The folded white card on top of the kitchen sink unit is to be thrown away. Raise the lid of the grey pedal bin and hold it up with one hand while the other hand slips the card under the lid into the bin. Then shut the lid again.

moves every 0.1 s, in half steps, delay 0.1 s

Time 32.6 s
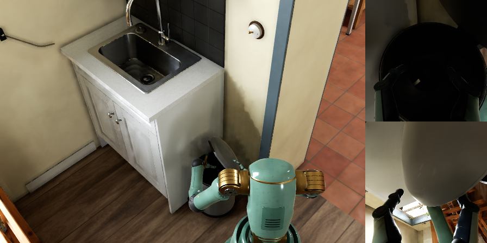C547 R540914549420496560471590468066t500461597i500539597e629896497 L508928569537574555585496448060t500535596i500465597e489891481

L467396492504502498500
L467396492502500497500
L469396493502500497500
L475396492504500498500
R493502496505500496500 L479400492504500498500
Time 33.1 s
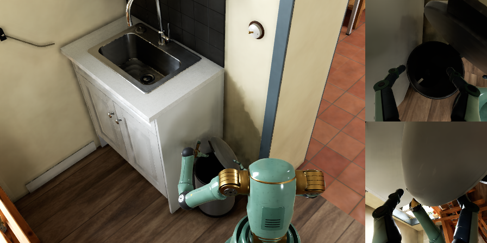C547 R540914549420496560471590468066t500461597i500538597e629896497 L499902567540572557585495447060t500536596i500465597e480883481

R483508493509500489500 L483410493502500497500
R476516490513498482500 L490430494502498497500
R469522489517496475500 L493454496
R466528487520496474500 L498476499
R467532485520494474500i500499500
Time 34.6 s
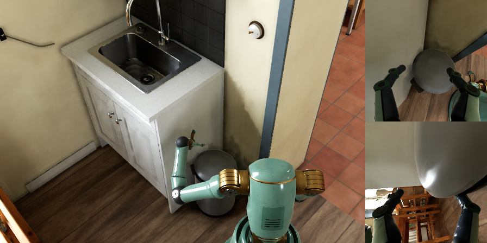C547 R526932542416518551520598497068t500461597i500540596e614899494 L495881566541570559585494448060t500536596i500465597e474876483

R516502481
R515502479i500496501
R521498473i500498500
R526488467500498500500i500501500
R525464473500490500500i500501500
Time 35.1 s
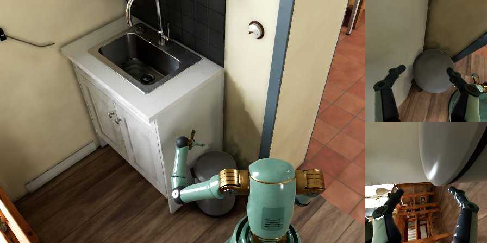C547 R531933535416519551520598497065t500461596i500537597e621901486 L495881566541570559585494448060t500536596i500465597e474876483

R519438483500478500500
R514424492500472500500
R514424496500472500500
R510440499500478500500
R505458499502486501500
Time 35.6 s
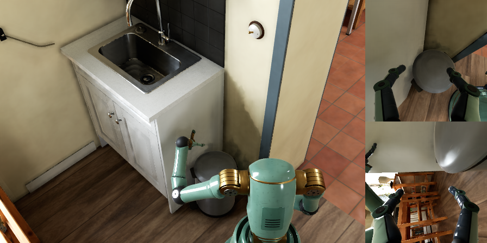C547 R535917532407519532520598501066t500461597i500538597e626902481 L495881566541570559585494448060t500536596i500465597e474876483

R503476499
R501492498500498500500
R501498498
hold
hold
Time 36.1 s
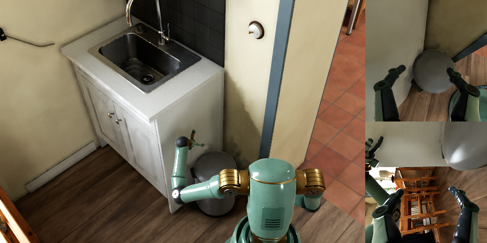C547 R536913532406519528520598502066t500461597i500538597e627901482 L495881566541570559585494448060t500536596i500465597e474876483

hold
hold
hold
hold
hold
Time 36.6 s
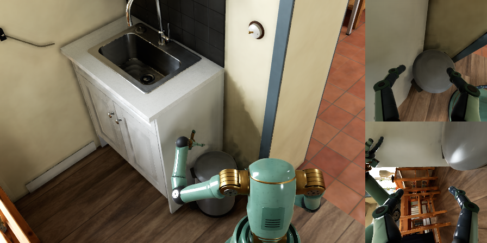C547 R536913532406519528520598502066t500461597i500538597e627901482 L495881566541570559585494448060t500536596i500465597e474876483

hold
hold
hold
hold
hold
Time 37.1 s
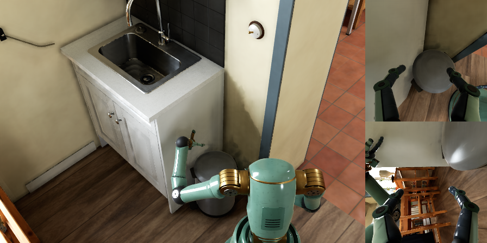C547 R536913532406519528520598502066t500461597i500538597e627901482 L495881566541570559585494448060t500536596i500465597e474876483

done
